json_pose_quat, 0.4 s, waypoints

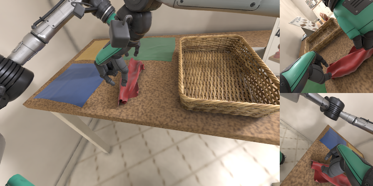R 446 219 874, -1 0 -100, -14 99 0, 10, tips 15 29 124, 15 65 125, 7 43 74, -10 40 66, -22 39 60. L 612 245 877, 0 0 -100, -15 99 0, 10, tips 15 -29 125, 15 -65 125, 7 -43 74, -10 -40 66, -21 -39 59. Base. Head 22 28. Camera 242 34 1097, 59 33 -73, 35 -93 -14
{"right": {"position": [0.446, 0.219, 0.874], "rotation": [0.003, 0.072, -0.997, 0.001], "gripper": 0.010, "thumb": [0.015, 0.029, 0.124], "index": [0.015, 0.065, 0.125], "middle": [0.007, 0.043, 0.074], "ring": [-0.010, 0.040, 0.066], "little": [-0.022, 0.039, 0.060]}, "left": {"position": [0.612, 0.245, 0.877], "rotation": [0.000, -0.074, 0.997, 0.000], "gripper": 0.010, "thumb": [0.015, -0.029, 0.125], "index": [0.015, -0.065, 0.125], "middle": [0.007, -0.043, 0.074], "ring": [-0.010, -0.040, 0.066], "little": [-0.021, -0.039, 0.059]}, "base": [0.000, 0.000, 0.000], "head": [0.386, 0.488]}

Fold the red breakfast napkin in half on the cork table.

{"right": {"position": [0.448, 0.216, 0.872], "gripper": 0.004, "thumb": [0.015, 0.034, 0.124], "index": [0.015, 0.061, 0.125], "middle": [0.007, 0.043, 0.075], "little": [-0.021, 0.040, 0.059]}, "left": {"position": [0.614, 0.247, 0.876], "gripper": 0.017, "thumb": [0.015, -0.024, 0.125], "index": [0.015, -0.070, 0.125]}, "head": [0.385, 0.488]}
